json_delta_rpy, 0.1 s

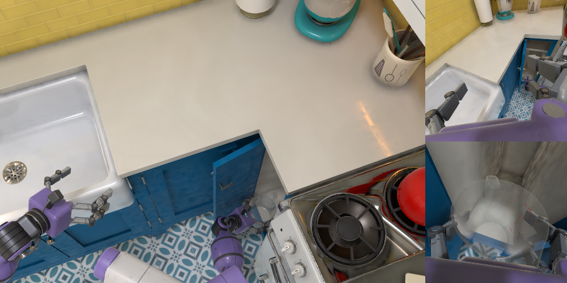R 515 -499 289, 14 -84 -53, -99 -16 0, 113. L 553 64 1090, 50 -71 -49, -82 -58 -1, 128. Camera 67 -109 2206, 40 -14 -91, -34 -94 0

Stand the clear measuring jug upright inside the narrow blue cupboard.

{"right": {"position": {"x": 2.3, "y": -18.3, "z": 3.5}, "rotation": {"roll": 0.1, "pitch": 0.0, "yaw": -0.8}, "grip": 0.77}}
